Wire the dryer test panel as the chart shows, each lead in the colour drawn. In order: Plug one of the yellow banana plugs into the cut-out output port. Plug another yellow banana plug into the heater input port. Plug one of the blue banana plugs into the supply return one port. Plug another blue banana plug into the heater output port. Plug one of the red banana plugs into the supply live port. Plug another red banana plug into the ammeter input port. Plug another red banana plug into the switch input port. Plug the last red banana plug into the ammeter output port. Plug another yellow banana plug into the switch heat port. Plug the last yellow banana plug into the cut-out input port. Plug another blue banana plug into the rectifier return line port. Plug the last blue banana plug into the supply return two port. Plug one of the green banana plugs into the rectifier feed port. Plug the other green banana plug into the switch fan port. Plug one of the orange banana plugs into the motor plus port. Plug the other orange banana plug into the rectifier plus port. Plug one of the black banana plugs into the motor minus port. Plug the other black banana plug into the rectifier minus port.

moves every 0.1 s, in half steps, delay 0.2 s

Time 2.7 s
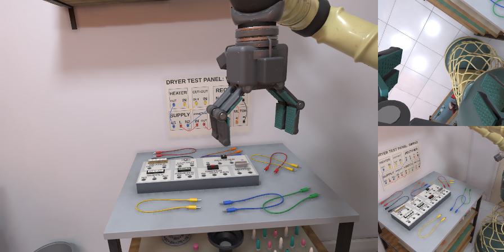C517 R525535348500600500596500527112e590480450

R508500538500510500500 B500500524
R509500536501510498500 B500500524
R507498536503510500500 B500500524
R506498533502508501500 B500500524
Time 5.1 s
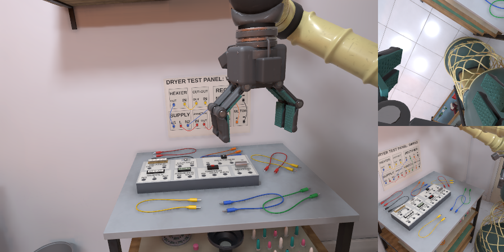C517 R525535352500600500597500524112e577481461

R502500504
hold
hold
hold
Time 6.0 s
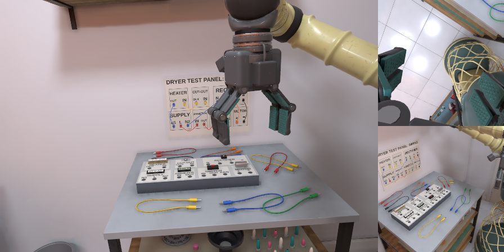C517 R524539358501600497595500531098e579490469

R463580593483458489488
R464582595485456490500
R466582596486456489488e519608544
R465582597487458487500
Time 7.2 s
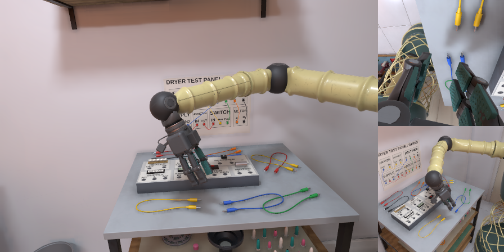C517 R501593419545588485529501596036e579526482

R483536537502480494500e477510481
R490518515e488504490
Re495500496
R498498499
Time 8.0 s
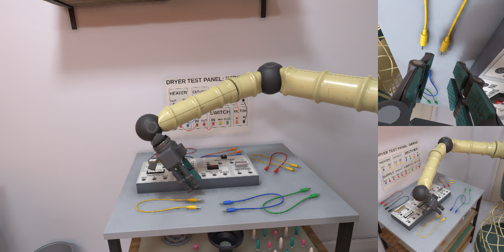C517 R495604430554584494510501599034e573528478

hold
R500500497
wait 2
R500498500
R500506500500500500495
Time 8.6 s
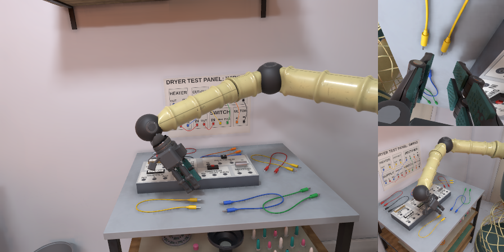C517 R495604430554584494510500599034e573528478

R498520499
R497534497501502498490
R495540496
R495536496
R497526497
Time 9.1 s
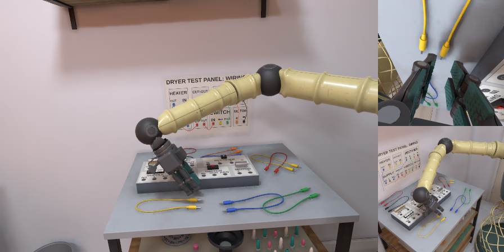C517 R495609430554584494511500599024e571532477

R500518500
R500516500
R500514500
hold
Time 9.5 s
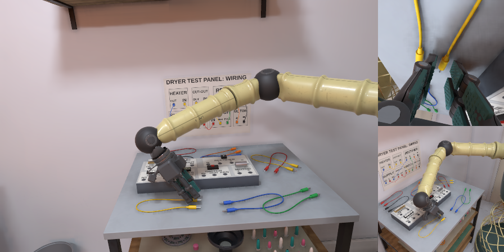C517 R494614429554584494511500599024e571535476

R500504500500500500490
R500504500500500500490
R500504500500500500490
R502504501500500500485
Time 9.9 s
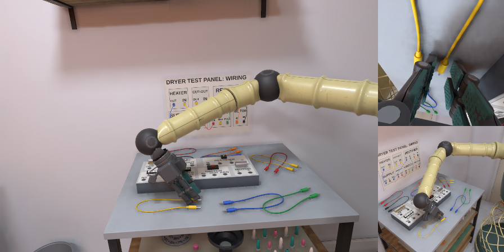C517 R494615429554584494511500599017e570535476

hold
hold
R500502500
R500490500
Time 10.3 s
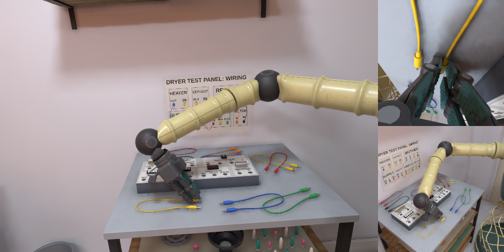C517 R494615429554584494511500599010e571535476

R500474500
R500454500
R500444500
R500452500
R500466500
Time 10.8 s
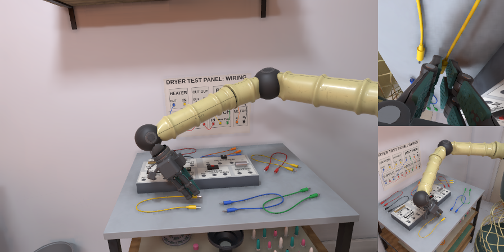C517 R494608429554584494511500599010e572530477

R500482500
hold
hold
hold
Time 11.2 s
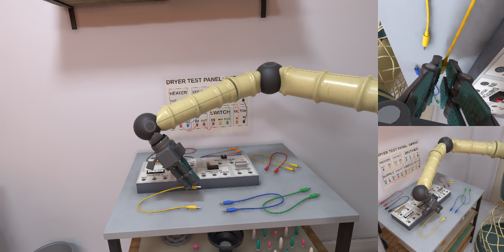C517 R494602430554584494511500599010e572528477

hold
R499484507501500508500
R499468517502498517500
R500458531502496530500
R501460547504496539500
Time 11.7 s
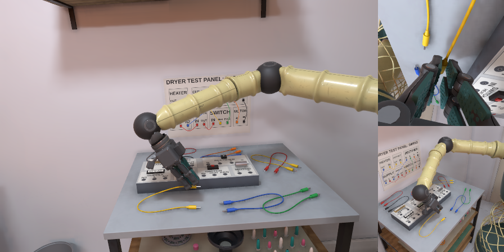C517 R494600431551586495511500599010e575525479

R499468558503496547500
R495474563502496548500
R493484566502494548500
R490490569502494551500
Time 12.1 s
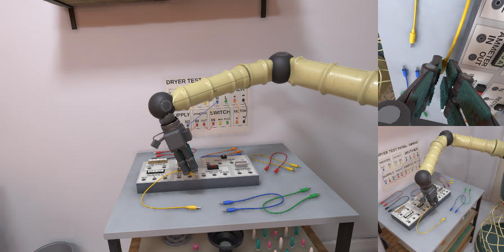C517 R494593441523597498507500600010e592519490

R490496572502496551500
R490498572502496551500
R490500572501494550500
R491500568501494550500
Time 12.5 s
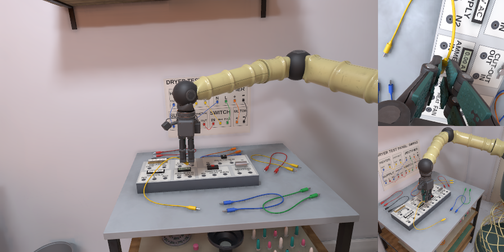C517 R492591456487599501504500600010e613522501

R493504559499496546500
R495506550498496540500
R495510535500496528500
R495512519500498516500
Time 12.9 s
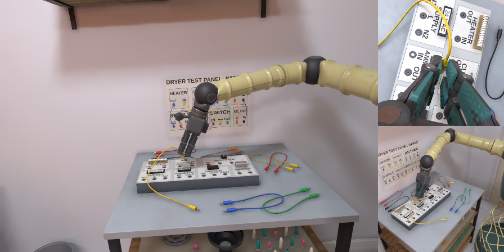C517 R490591470454589500500500600010e632530507

R492524506501500508500
R489534504501500506500e499526502
R489532501499500504500e494526501
R490526500e494522501
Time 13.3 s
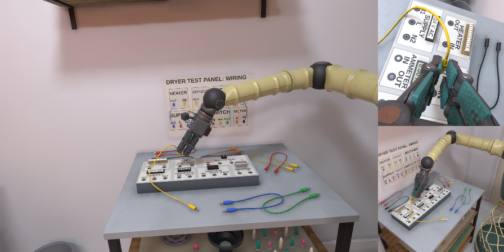C517 R488595474444583499498500600010e635535508

R493514499e497508500
hold
hold
hold
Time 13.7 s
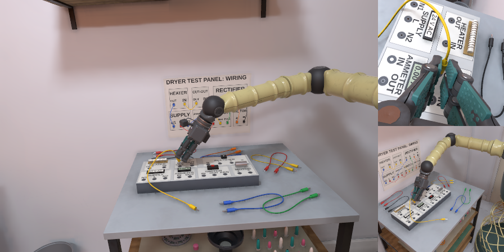C517 R487599474443582499498500600010e634537508

hold
R497506497
R494510498
R494510498
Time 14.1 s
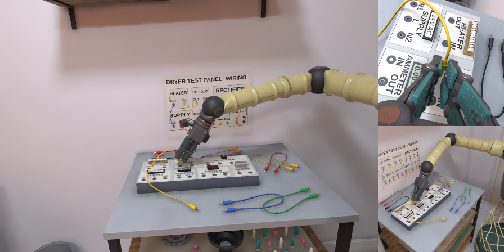C517 R487599474443582499498500600010e634537508

R496506499
R497504500
R497504500
R500506500
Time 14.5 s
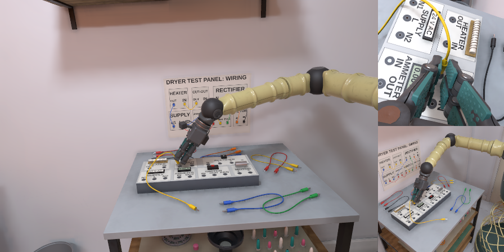C517 R485601474443582499498500600010e633538508

R501506498
hold
hold
hold
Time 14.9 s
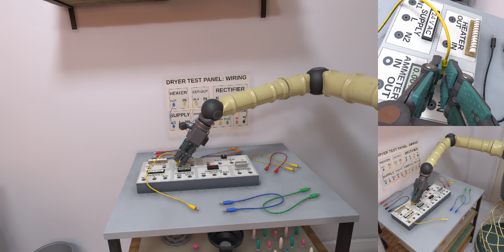C517 R485602474442582499498500600010e633538508

R504502498501500486500
R507498498501500473500
R507496498501500467500
R507494501501500467500
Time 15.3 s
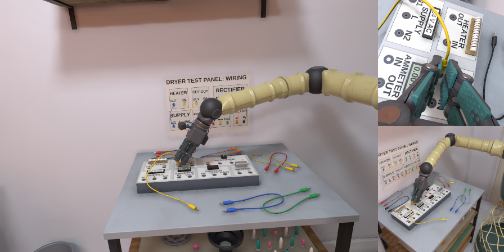C517 R486601474450587499498500600010e629535507

R507494501501500467500
R506496499500500469500
R506496499501500467500e448484481
R504494501501500467500
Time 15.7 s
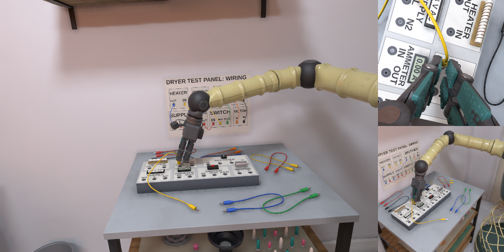C517 R488600474472596499498500600010e619529504

R500494500501500467500
R497494500502500468500
R496494499502500468500
R497496497501500470500
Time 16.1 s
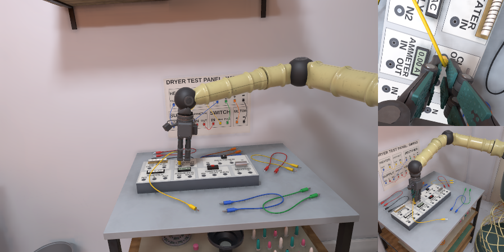C517 R488599474496600499498501600010e607526499

R497502497502500481500
R498508499
R500514500
R502516501
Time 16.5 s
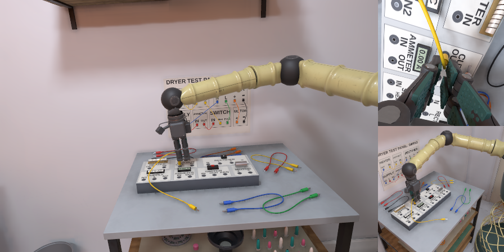C517 R487599474510599501498500600010e599524495

R503520500
R503522500
hold
hold
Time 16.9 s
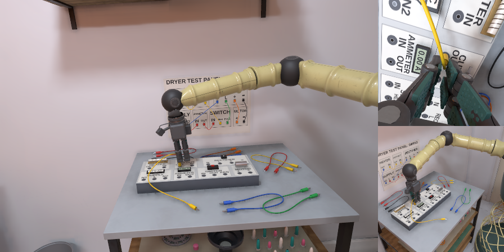C517 R487601474509600501498499600010e599525495

hold
hold
hold
hold
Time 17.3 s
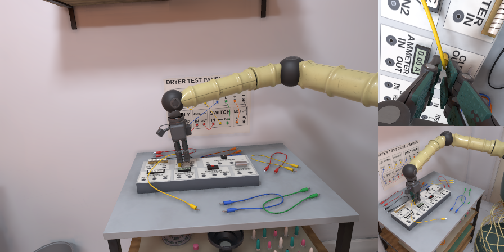C517 R487601474509600501498500600010e599525495

hold
hold
hold
hold
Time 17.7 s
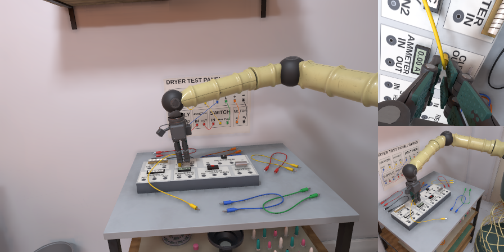C517 R487601474509600501498500600010e599525495

hold
hold
R500508500
R500504500498500499515
hold
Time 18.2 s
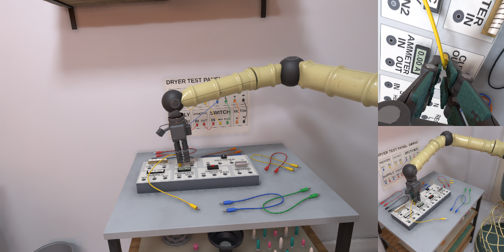C517 R487601474510600501498500600010e599525495

R500502500
hold
R500496500
R500482497
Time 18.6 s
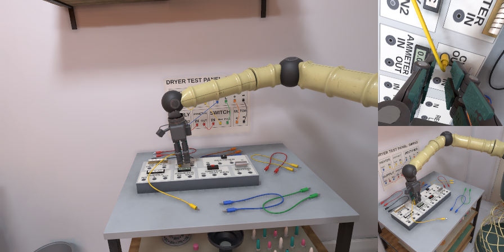C517 R487601474510600500498500600025e599526495

R501462496501502498504
R502432488501508496500
R503410474499514492508
R509414445499526486500
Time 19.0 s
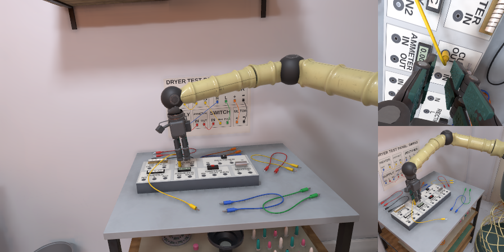C517 R488593473511599500501500600029e599521494

R513432415498538480500
R515460393496544476500
R515482383493544477500
R518504383490544477500
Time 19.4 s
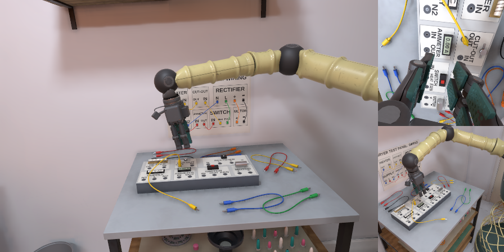C517 R490578457523597494526500597033e593512489

R518520389488546477500
R518548399486546479500
R517574416487542481500
R512588438487534484500
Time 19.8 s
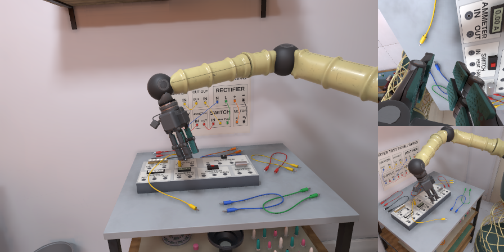C517 R494582433533592478556500583033e587515486

R507588457489526488500
R503572471491520492500
R502550481493514497500
R502524491
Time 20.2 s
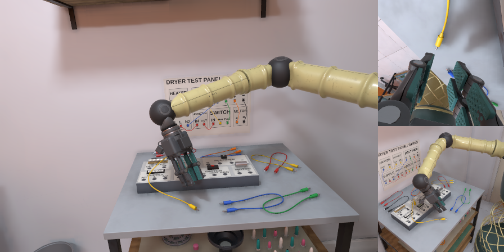C517 R495600423536586464572500570033e585527487

hold
hold
R498514496500500500496
R496530492498500499491
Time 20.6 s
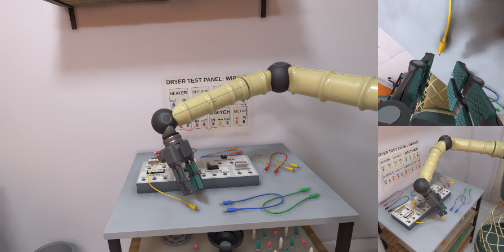C517 R496603422535585461574501568033e585529487

R495540491497500497500
R494540492497500497500
R497534495
R497526497
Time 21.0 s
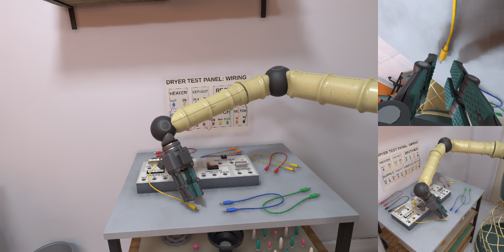C517 R495611420536584460574501568024e583534486

R498520499
R501518498
hold
R501508498500500500476
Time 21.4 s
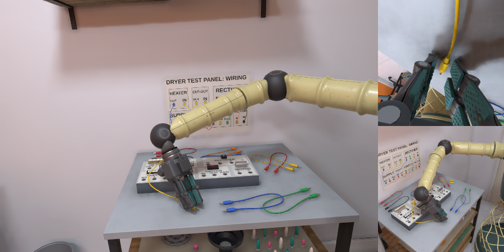C517 R494615420536584460574501568024e582537486

hold
hold
hold
R501504498
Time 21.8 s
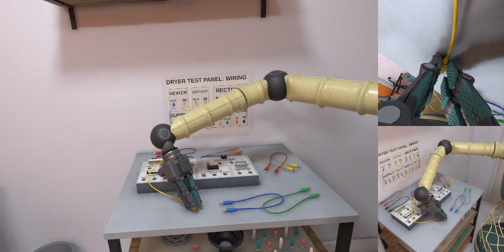C517 R494615420536584460574500568010e582537486

R501494498
R500480497
R500458497
R501444498
R500450500
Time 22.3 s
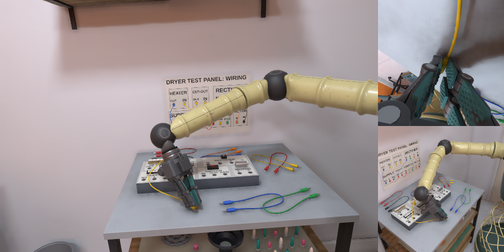C517 R494613420536584460574501568010e582535486

R498466499
R498482499
hold
hold
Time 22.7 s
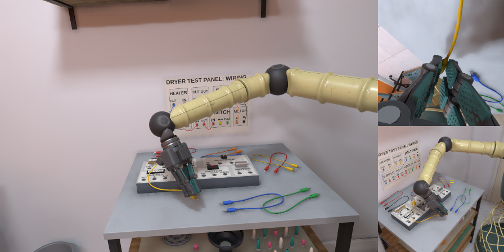C517 R494603420536584460574501568010e583531486

hold
hold
R499480507503504503500
R497458516509510508500
R494434526517518514500
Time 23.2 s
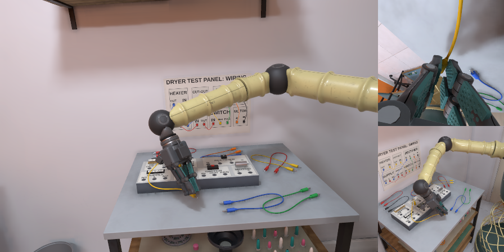C517 R494603420536584460574500567010e584530486

R488422534523524516500
R480424543528528520500
R474438548530530520500
R473454553535530518500
